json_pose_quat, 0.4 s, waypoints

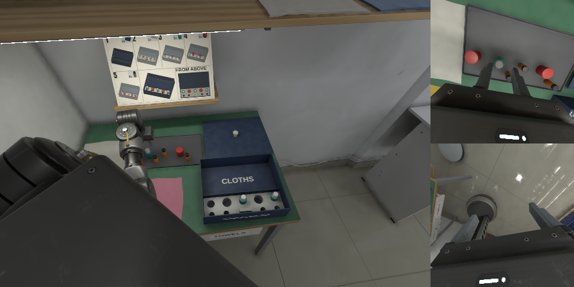R 437 -486 409, 0 0 -100, 0 -100 0, 110. L 386 670 110, 17 16 -97, 68 -73 0, 40. Base. Head 38 50. Camera 111 48 830, 51 39 -77, 61 -79 0
{"right": {"position": [0.437, -0.486, 0.409], "rotation": [0.000, -1.000, 0.000, 0.000], "gripper": 0.110}, "left": {"position": [0.386, 0.670, 0.110], "rotation": [0.044, -0.924, -0.365, -0.110], "gripper": 0.040}, "base": [0.000, 0.000, 0.000], "head": [0.662, 0.873]}

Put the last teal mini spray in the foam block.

{"left": {"position": [0.385, 0.675, 0.076], "rotation": [0.046, -0.923, -0.365, -0.111]}}
